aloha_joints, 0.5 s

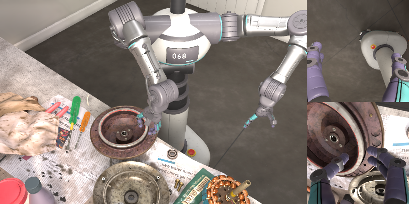R joints 137 2 21 87 -30 -68 -28, 355 -148 99, -13 -26 -96, 48 83 -29, 23, tips 0 -17 96, 8 17 97, -8 17 97. L joints 127 55 27 116 97 54 -42, 292 257 -14, 0 0 -100, 0 -100 0, 83, tips 0 50 96, 8 -49 97, -8 -49 97. Torso joints 193. Camera 943 -192 825, -69 8 -72, 11 99 0
[2.223, 0.953, 0.466, 2.032, 1.692, 0.936, -0.736, 1.00, 0.000, 0.050, 0.096, 0.008, -0.049, 0.097, -0.008, -0.049, 0.097, 2.394, 0.026, 0.369, 1.522, -0.526, -1.182, -0.488, 0.28, 0.000, -0.017, 0.096, 0.008, 0.017, 0.097, -0.008, 0.017, 0.097, 0.193]

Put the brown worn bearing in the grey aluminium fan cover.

[2.223, 0.954, 0.466, 2.033, 1.692, 0.936, -0.737, 1.00, 0.000, 0.050, 0.096, 0.008, -0.049, 0.097, -0.008, -0.049, 0.097, 2.429, -0.014, 0.373, 1.562, -0.527, -1.089, -0.406, 0.37, 0.000, -0.023, 0.096, 0.008, 0.022, 0.097, -0.008, 0.022, 0.097, 0.193]
